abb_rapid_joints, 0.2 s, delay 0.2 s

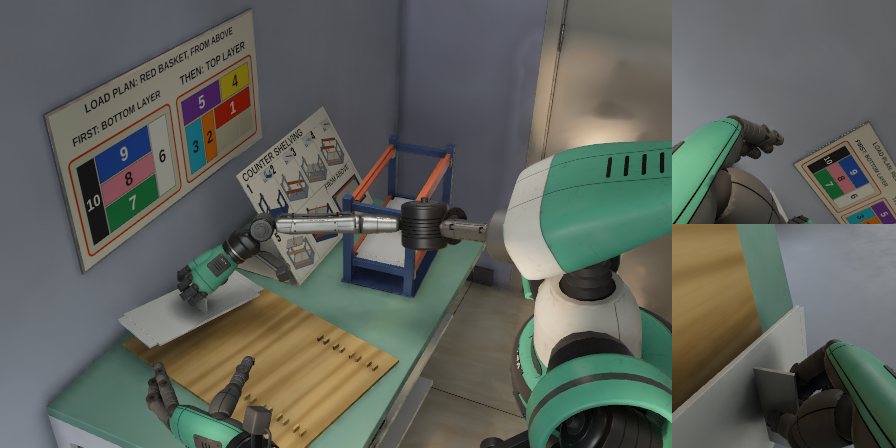R joints 75 40 -60 51 88 -39 -83, 760 -337 893, 61 -29 -74, 43 90 -1, 0, tips 16 40 124, 21 55 125, 4 52 125, -12 49 121, -28 51 109. L joints 39 24 9 109 76 -64 66, 573 186 1191, 17 -98 5, -98 -17 6, 96, tips 15 12 123, 21 -106 124, 4 -106 125, -13 -107 122, -28 -104 102. Torso joints 229. Base. Camera 314 899 1886, 9 -84 -54, -99 -10 -2
T_ROB_R: MoveAbsJ [74.8,39.9,-60.2,50.9,88.4,-38.9,-83.4], vmax, fine, tool0;
T_ROB_R: g_MoveTo 0.0;
T_ROB_R: Set_thumb [16.4,40.1,124.0];
T_ROB_R: Set_index [21.5,55.5,125.5];
T_ROB_R: Set_middle [4.2,52.0,125.2];
T_ROB_R: Set_ring [-11.9,49.3,121.3];
T_ROB_R: Set_little [-28.0,50.7,109.1];
T_ROB_L: MoveAbsJ [39.1,24.0,9.2,108.8,76.0,-63.6,65.6], vmax, fine, tool0;
T_ROB_L: g_MoveTo 96.0;
T_ROB_L: Set_thumb [15.1,12.0,123.1];
T_ROB_L: Set_index [21.1,-105.6,124.2];
T_ROB_L: Set_middle [4.0,-106.2,125.3];
T_ROB_L: Set_ring [-12.6,-106.9,121.5];
T_ROB_L: Set_little [-28.1,-104.4,102.2];
Set_torso [228.7];
Set_base [0.0,0.0,0.0];

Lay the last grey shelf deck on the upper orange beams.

T_ROB_R: MoveAbsJ [75.4,49.8,-60.4,66.8,85.3,-43.9,-74.3], vmax, fine, tool0;
T_ROB_R: Set_thumb [14.4,56.1,117.0];
T_ROB_R: Set_index [20.4,45.1,121.4];
T_ROB_R: Set_middle [4.1,47.0,122.9];
T_ROB_R: Set_ring [-12.4,47.7,120.1];
T_ROB_L: MoveAbsJ [38.9,24.0,9.3,108.9,76.1,-63.6,65.6], vmax, fine, tool0;
Set_base [0.1,0.1,0.0];
